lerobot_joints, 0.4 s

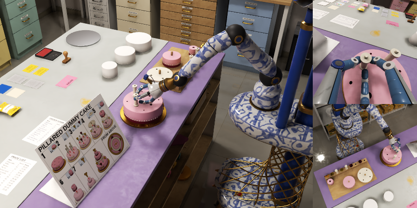R joints -41 36 -2 101 60 -21 68, 627 364 139, 80 24 -55, 7 -95 -32, 26, tips 0 -17 147, 13 11 149, -25 15 146. Torso joints 498. Base. Camera -163 1659 1245, 37 -71 -60, -88 -47 0
{"j1.pos": -41.0, "j2.pos": 36.0, "j3.pos": -2.0, "j4.pos": 100.8, "j5.pos": 59.5, "j6.pos": -20.8, "j7.pos": 68.4, "grip.pos": 18, "thumb_x.pos": 0.0, "thumb_y.pos": -16.5, "thumb_z.pos": 146.5, "index_x.pos": 13.2, "index_y.pos": 11.2, "index_z.pos": 149.1, "middle_x.pos": -25.0, "middle_y.pos": 14.6, "middle_z.pos": 146.1, "t1.pos": 498.2, "forward.pos": 0.0, "left.pos": 0.0, "turn_left.pos": 0.0}

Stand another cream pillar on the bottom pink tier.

{"j1.pos": -41.1, "j2.pos": 36.1, "j3.pos": -2.0, "j4.pos": 100.7, "j5.pos": 59.6, "j6.pos": -20.7, "j7.pos": 68.3, "grip.pos": 24, "thumb_x.pos": 0.0, "thumb_y.pos": -23.2, "thumb_z.pos": 144.5, "index_x.pos": 18.2, "index_y.pos": 14.2, "index_z.pos": 149.1, "middle_x.pos": -24.9, "middle_y.pos": 14.6, "middle_z.pos": 146.1, "t1.pos": 498.1, "forward.pos": 0.0, "left.pos": 0.2, "turn_left.pos": 0.0}
